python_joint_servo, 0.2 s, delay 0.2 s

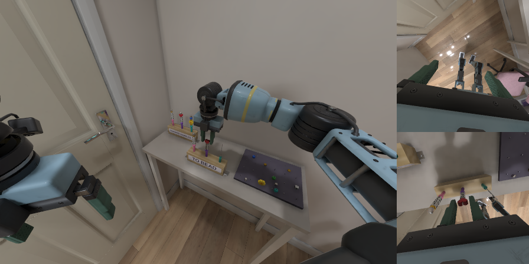R joints 117 25 -88 70 -90 93 -93, 616 -174 963, 0 0 -100, -68 -74 0, 30. L joints 154 44 -99 130 123 -87 83, 329 160 1097, 0 0 -100, 0 -100 0, 110. Torso joints 416. Base. Camera 193 -22 1338, 78 -20 -60, -25 -97 0
right.servo_j([2.036, 0.442, -1.529, 1.213, -1.573, 1.619, -1.626])
right.gripper.move(0.030)
left.servo_j([2.688, 0.769, -1.726, 2.275, 2.139, -1.514, 1.453])
left.gripper.move(0.110)
torso.move(0.416)
base.move(0.000, 0.000, 0.000)

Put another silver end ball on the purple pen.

right.servo_j([2.115, 0.458, -1.493, 1.219, -1.529, 1.710, -1.629])
left.servo_j([2.688, 0.768, -1.726, 2.275, 2.139, -1.514, 1.453])
